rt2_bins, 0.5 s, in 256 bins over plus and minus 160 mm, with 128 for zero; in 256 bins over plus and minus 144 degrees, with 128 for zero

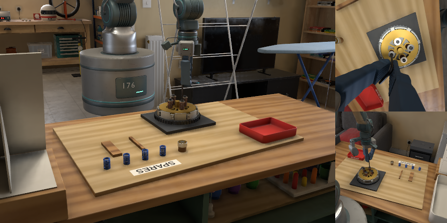R 525 44 160, 1 0 -100, -79 61 0, 4. Base. Camera 1462 -563 431, -82 47 -32, 49 87 1

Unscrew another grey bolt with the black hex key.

0 118 127 128 128 128 182 255 128 128 128
